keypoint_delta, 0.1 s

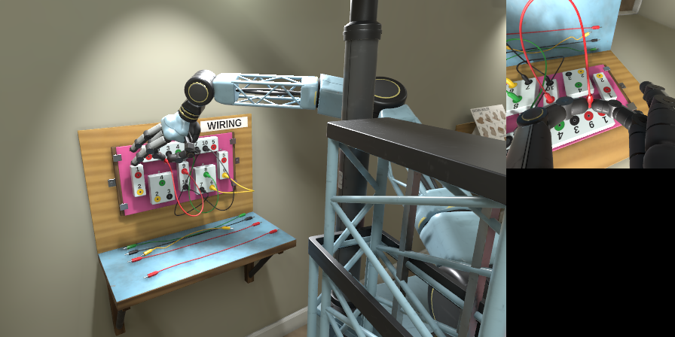R -282 280 1041, -51 81 29, -81 -34 -49, 4, tips 0 -16 159, 30 94 177, 0 11 161, -30 94 177. Base. Camera 1342, 0 29 96, 100 1 0

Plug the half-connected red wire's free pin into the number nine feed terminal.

R498500505495498499502501503t500509494i500499501m500487492r500499501 B500500500
